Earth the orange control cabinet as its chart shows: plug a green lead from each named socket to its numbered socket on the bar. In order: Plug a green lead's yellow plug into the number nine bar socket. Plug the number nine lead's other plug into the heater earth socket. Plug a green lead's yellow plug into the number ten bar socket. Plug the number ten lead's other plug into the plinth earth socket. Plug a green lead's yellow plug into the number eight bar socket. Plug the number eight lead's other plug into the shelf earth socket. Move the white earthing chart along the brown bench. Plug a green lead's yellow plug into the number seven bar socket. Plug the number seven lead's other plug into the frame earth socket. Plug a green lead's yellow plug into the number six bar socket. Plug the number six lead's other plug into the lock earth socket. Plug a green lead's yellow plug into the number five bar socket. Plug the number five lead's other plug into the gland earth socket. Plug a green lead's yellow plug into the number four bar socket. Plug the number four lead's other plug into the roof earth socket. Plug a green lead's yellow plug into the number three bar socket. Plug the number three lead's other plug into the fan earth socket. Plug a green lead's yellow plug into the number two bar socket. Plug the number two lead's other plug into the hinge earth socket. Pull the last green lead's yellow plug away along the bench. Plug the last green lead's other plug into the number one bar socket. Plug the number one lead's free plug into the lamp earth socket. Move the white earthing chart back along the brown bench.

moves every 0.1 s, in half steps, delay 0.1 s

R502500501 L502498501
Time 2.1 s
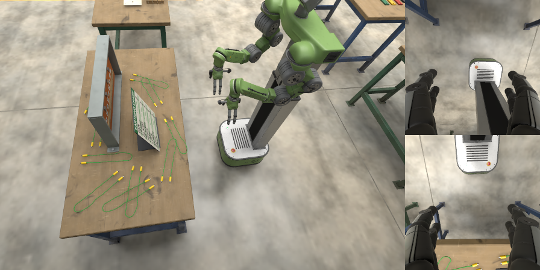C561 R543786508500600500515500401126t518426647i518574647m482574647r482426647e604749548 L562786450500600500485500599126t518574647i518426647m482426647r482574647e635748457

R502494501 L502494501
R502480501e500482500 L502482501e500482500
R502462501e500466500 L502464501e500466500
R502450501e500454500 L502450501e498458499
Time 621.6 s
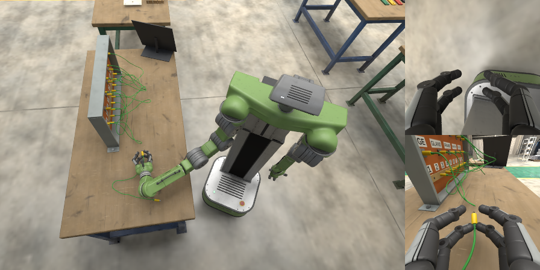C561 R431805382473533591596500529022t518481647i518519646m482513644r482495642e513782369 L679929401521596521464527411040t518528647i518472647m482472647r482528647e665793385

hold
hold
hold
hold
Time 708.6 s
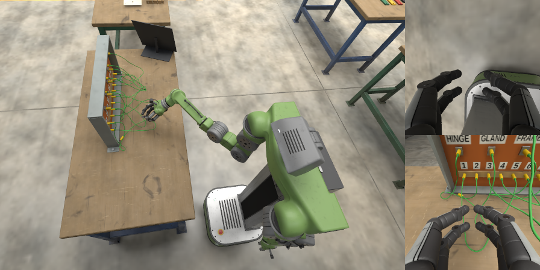C561 R434794442426566486482500598004t518488646i518508647m482511647r482489647e539768403 L646930266528596492405527487040t518528647i518472647m482472647r482528647e625793271

R510558517505510474500t500504500m500495500r500505500
R507528509t500504500m500495500r500505500
R504510501t500505500m500495500r500505500
Rt500503499i500494497m500495498r500505498
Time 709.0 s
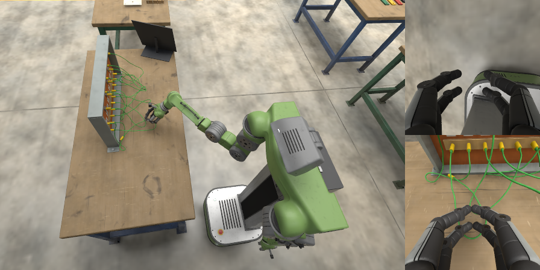C561 R436802444433574491487500599000t518493647i518506648m482507647r482493648e538768403 L645930266528596492405527487040t518528647i518472647m482472647r482528647e625793271

R500498498500500498500t500506497i500490495m500491495r500510495
Rt500504498i500493497m500493497r500507497
hold
hold
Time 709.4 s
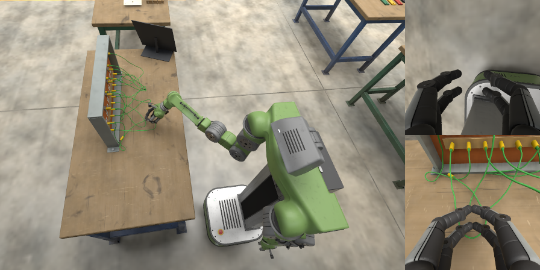C561 R436802444434575491486500599000t518493647i518505647m482506647r482494647e537767403 L646930266528596492405527487040t518528647i518472647m482472647r482528647e625793271

hold
R500510498i500494497m500494497
R500524498r500506497
R500534500
R500536500t500503498
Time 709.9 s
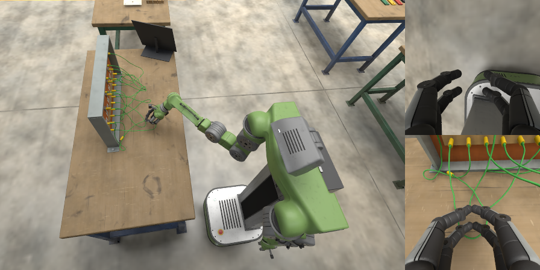C561 R435807444434575491486500599000t518493647i518505647m482506647r482494647e537769403 L646930266528596492405527487040t518528647i518472647m482472647r482528647e625793271

R502536500m500495498
R502532498i500495498r500505498
R502526498
R500518498
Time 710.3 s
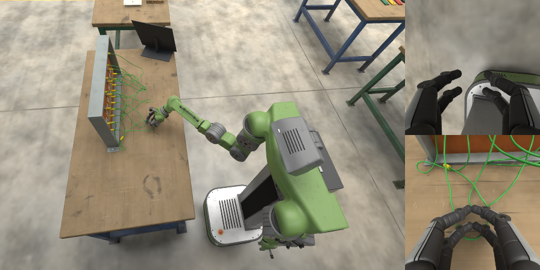C561 R436814444434574491486500599000t518492646i518505647m482506647r482494647e538772403 L646930266528596492405527487040t518528647i518472647m482472647r482528647e625793271

R500512498
R500508498t500503499
Rm500496498
hold
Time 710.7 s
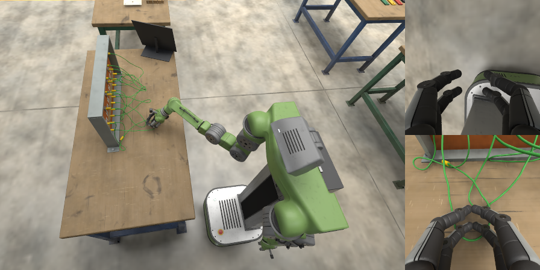C561 R435816444434575491487500599000t518492646i518505647m482506646r482494647e538772403 L646930266528596492405527487040t518528647i518472647m482472647r482528647e625793271

Ri500496498r500504498
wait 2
Rr500504498
Rm500496498 B496501500
Rt500502499 B484503500
B468506500
B458508500
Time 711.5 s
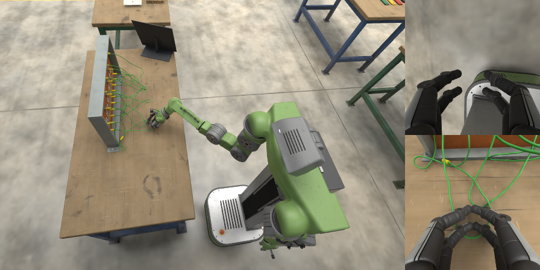C561 R440816444434575491486500599000t518492646i518505647m482507646r482494646e544772402 L651929265529595492405528487040t518528647i518472647m482472647r482528647e631793271

B457508500
Rt500514493i500478488m500481489r500520489 B465506500
R496506499t500525485i500463474m500466476r500534476 B481503500
Rt500530480i500458466m500460468r500540468 B494506500
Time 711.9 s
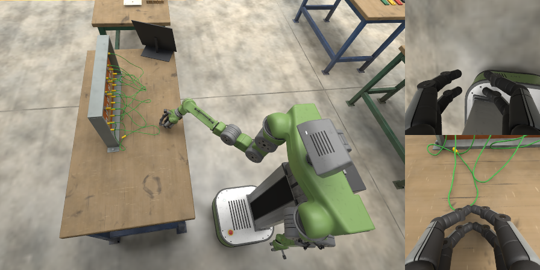C561 R459814443433574491487500599000t518493646i518503646m482505645r482495645e559773402 L668930264528596492404526487040t518528647i518472647m482472647r482528647e646793270

Rm500460469 B498518500
Rt500528481i500463469m500462471r500538470 B494534500
Rt500522486i500470477m500469479r500530479 B490546500
Rt500515491i500478485m500478487r500522487 B488553500
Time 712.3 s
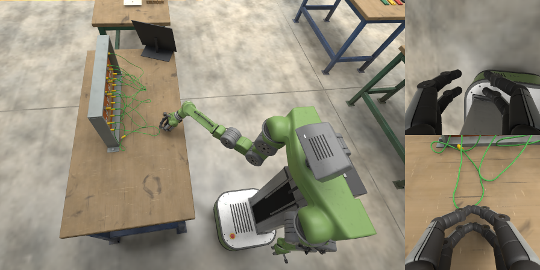C561 R460816432434575491486500599000t518494645i518503646m482505645r482496645e563772390 L670929253529595492405528487040t518528647i518472647m482472647r482528647e650793258

Rt500508495i500487492m500487493r500513493 B488554500
Rt500500498i500497498m500497498r500503498 B489547500
Rt500499499i500500499m500500499r500500499 B492535500
B496519500
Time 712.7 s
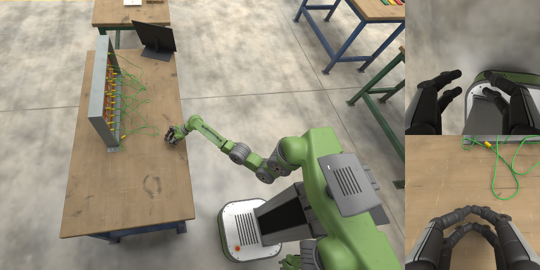C561 R468815411434574492487499599000t518491645i518504645m482506645r482494645e570773371 L678930233528596493405527487040t518528647i518472647m482472647r482528647e657793239

Rt500495501i500505502m500504501r500496501
Ri500504502m500504502
Ri500502502m500504502
R500498498t500499501m500501501
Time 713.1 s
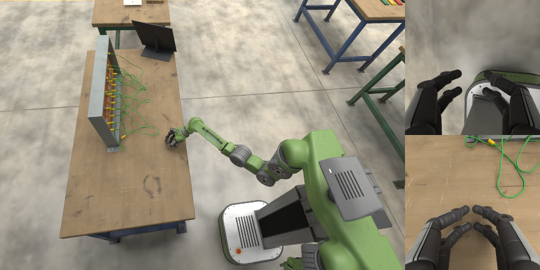C561 R468816412434574491487500599005t518487645i518508647m482509646r482490646e571772369 L678929232528596492405527487040t518528647i518472647m482472647r482528647e658793237

Ri500498500m500500501r500500501
Rt500501501m500499501r500498501
Rt500502500i500498499m500502500r500497500
Rt500503500
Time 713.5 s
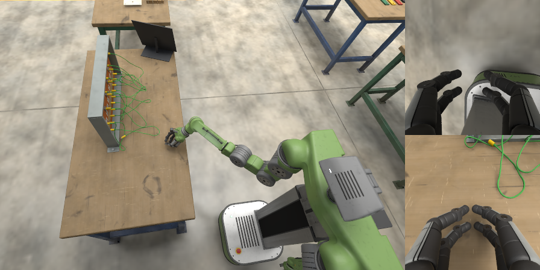C561 R468816411434575491487500599003t518488646i518507647m482510647r482489647e571772369 L678930232528596492405527487040t518528647i518472647m482472647r482528647e658793237

Rt500504500i500498500r500499500
Rr500498500
R500498498t500496500i500509500m500504500
R500490498t500490500i500514499m500510500r500492500
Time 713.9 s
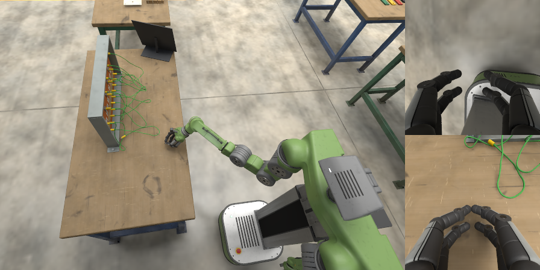C561 R468816411434575491487500599001t518490646i518507647m482512646r482487646e571772369 L678930232528596492405527487040t518528647i518472647m482472647r482528647e658793237

R500476500t500485500i500518500m500515500r500487500
R500454500m500511500r500490500
R502438498
R500428498m500501500
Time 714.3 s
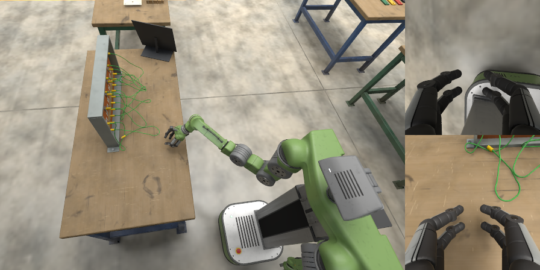C561 R468806411434574491487500599033t518475647i518524647m482525646r482475646e570769369 L678930232528596492405527487040t518528647i518472647m482472647r482528647e658793237

R500434498
R500458498
R500484500
hold
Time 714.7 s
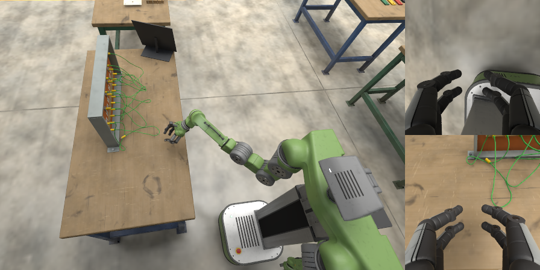C561 R468798411434574491487500599034t518475647i518525647m482525646r482475646e570766370 L678930232528596492405527487040t518528647i518472647m482472647r482528647e658793237

hold
hold
hold
R504482472499496508500t500505500i500494499m500496500r500504500
R505464444498492518500
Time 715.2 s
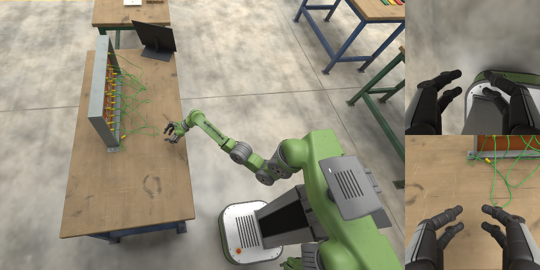C561 R468798410434574491486500599033t518475646i518525647m482525646r482475646e571766369 L678930232528596492405527487040t518528647i518472647m482472647r482528647e658793237

R507446416497492522500t500505500i500495500m500496500r500504500e540522457
R510432396495492524500t500505500i500496500m500496500r500504500e541534453 Le500500500
R509422388495494522500t500505500i500496500m500496500r500504500
R509420390496496518500t500505500i500495500m500496500r500504500
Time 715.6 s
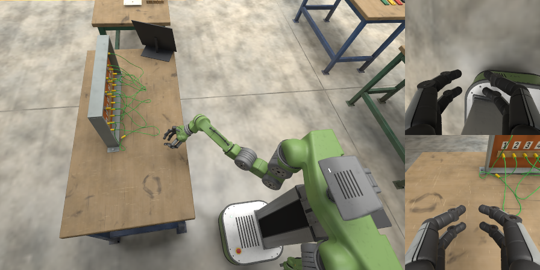C561 R470786392423562486481500598020t518482646i518518646m482520646r482480646e579772359 L678930232528596492405527487040t518528647i518472647m482472647r482528647e658793237

R509418390496500512500t500505500i500495500m500496500r500504500
R511418390497504508500t500505500i500495500m500496500r500504500
R515414391497508506500t500505500i500495500m500496500r500504500
R519416392499510504500t500505500i500495500m500496500r500504500
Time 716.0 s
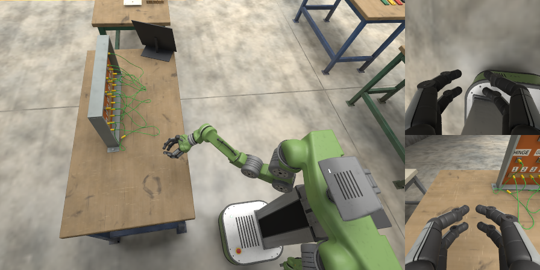C561 R472768369418556486483500599008t518489646i518512646m482515646r482485646e585771350 L678930232528596492405527487040t518528647i518472647m482472647r482528647e658793237

R526418395500510502500t500505500i500495500m500496500r500504500
R536420396498510500500t500505500i500495500m500496500r500504500
R550426398498512502500i500495500m500496500r500504500
R563434404499510504500m500495500r500505500
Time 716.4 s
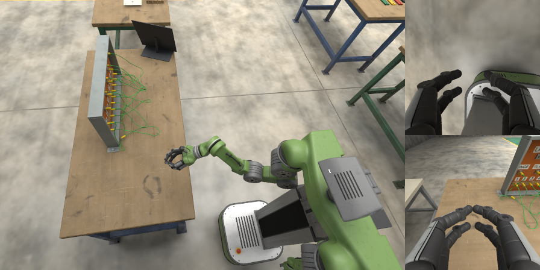C561 R478751347416554493492500600000t518494647i518508647m482510646r482490646e584772343 L678930232528596492405527487040t518528647i518472647m482472647r482528647e658793237

R584452412499506510500m500495500r500505500
R603472425498500516500m500495500r500505500
R610498446499494522500t500506498i500492497m500496498r500504498
R605516466499488526500m500496498r500504498
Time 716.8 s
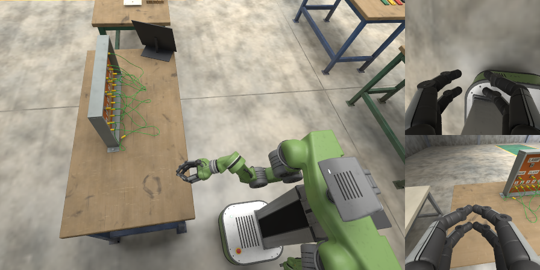C561 R497742329411545496495500600000t518494647i518507648m482507647r482493647e598779340 L678930232528596492405527487040t518528647i518472647m482472647r482528647e658793237

R585524483497488522500t500505498
R557522494498490516500r500504498
R529514498499494508500
Rt500504498i500493497m500496498
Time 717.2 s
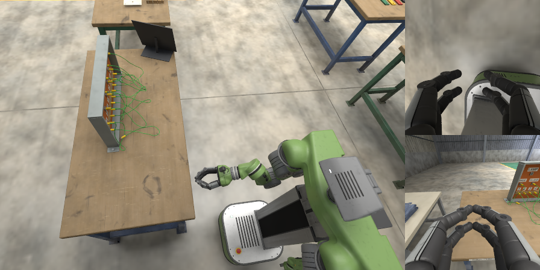C561 R513745325406531489488500599000t518495647i518507648m482506647r482494646e616789344 L679930232528596492405527487040t518528647i518472647m482472647r482528647e658793237

hold
hold
hold
hold
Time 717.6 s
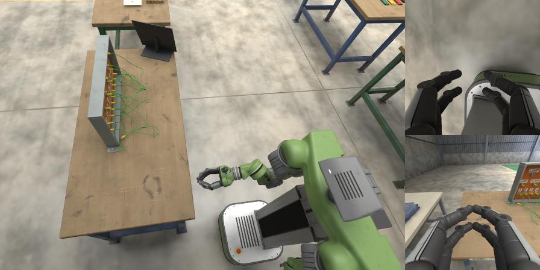C561 R514746325406531488487500599000t518495647i518507648m482506646r482494646e616789344 L678930232528596492405527487040t518528647i518472647m482472647r482528647e658793237

R498502502t500504498
R496504501
Rt500503498i500494497
hold
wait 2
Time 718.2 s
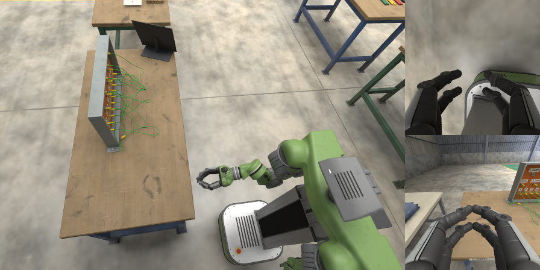C561 R513746325406531488487500599000t518494647i518506647m482506646r482494646e616789344 L678930232528596492405527487040t518528647i518472647m482472647r482528647e658793237

B500499500
Rt500503498 B501496500
Ri500495498 B503491500
B504485500
B506479500
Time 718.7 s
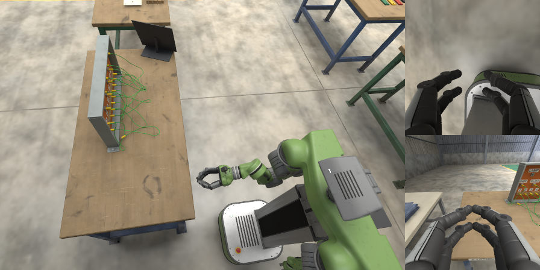C561 R513746327406531488487500599000t518494646i518506647m482506646r482494646e615789347 L678930234528596493405527487040t518528647i518472647m482472647r482528647e656793241

B507473500
B509468500
B510464500
Rt500503498 B511460500
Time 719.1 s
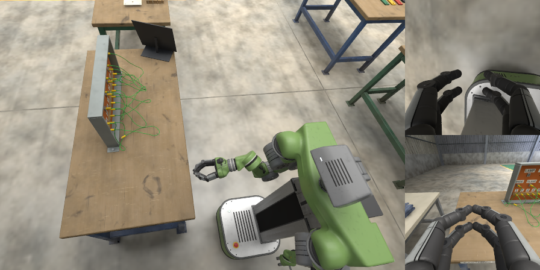C561 R508746339406531488487500599000t518494646i518506647m482506646r482494646e609789360 L673930246528596492405527487040t518528647i518472647m482472647r482528647e651793253

Ri500496497m500497498 B512455500
Rr500503498 B513450501
Ri500496498 B515447501
B516443500
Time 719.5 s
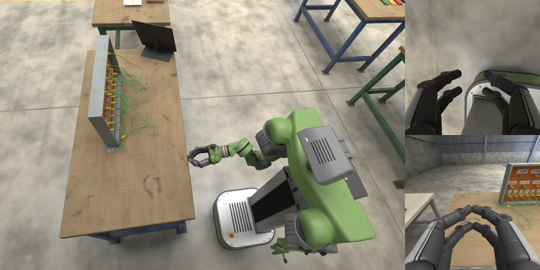C561 R499746360406531488487500599000t518494646i518506646m482507646r482494646e601789379 L664930267528596493405527487040t518528647i518472647m482472647r482528647e643793273

Rt500502499i500496499 B517439500
B517437500
B518434500
B518432500
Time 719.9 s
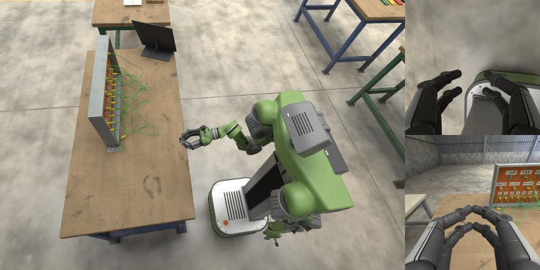C561 R489746383406531488487500599000t518493646i518506646m482506646r482493646e590789405 L654930289528596492405527487040t518528647i518472647m482472647r482528647e632793298

B519430501
B520429501
B520427500
B520427500
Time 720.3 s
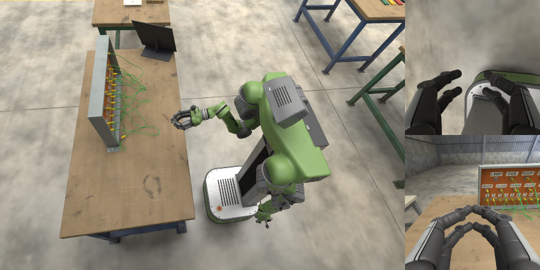C561 R477746411406531488487500599000t518493646i518506646m482506646r482493646e578789434 L642930318528596492405527486040t518528647i518472647m482472647r482528647e620793327

B520427500
B520427500
B519427500
B519429501
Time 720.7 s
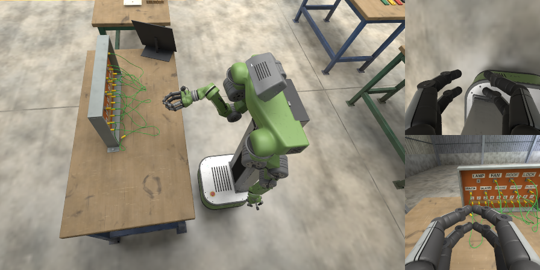C561 R464746441406531488487500599000t518493646i518506646m482506646r482493646e565789464 L629930348528596492405527487040t518528647i518472647m482472647r482528647e607793357

B519431501
B519433500
B518434500
B517437500
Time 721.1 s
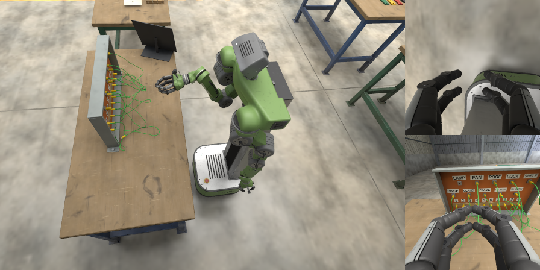C561 R452746469406531488487500599000t518493646i518506646m482506646r482493646e553789491 L618930376528596492405527486040t518528647i518472647m482472647r482528647e595793385

B516440500
B515444500
B515447501
B514451501
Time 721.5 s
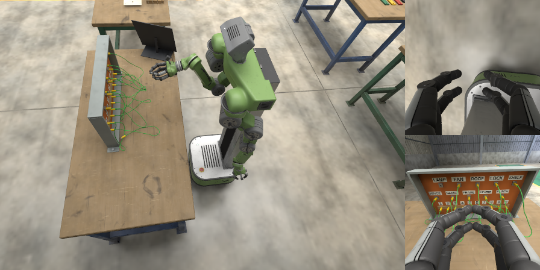C561 R442746493406531487487500599000t518493646i518506646m482506646r482493646e543789514 L607929400528596492405527486040t518528647i518472647m482472647r482528647e586793408

B512455500
B511460500
Ri500497498 B510465500
B508470500
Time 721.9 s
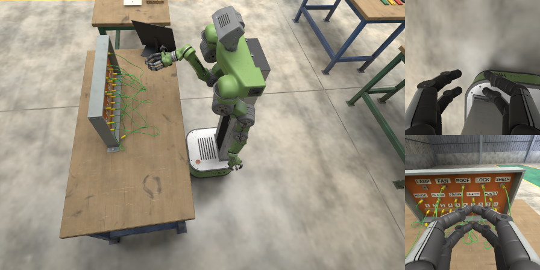C561 R434746511406531487487500599000t518493646i518506646m482506646r482493646e536789531 L600929418528596492405527486040t518528647i518472647m482472647r482528647e578793425

B506475500
B505480500
B504485500
B503491500
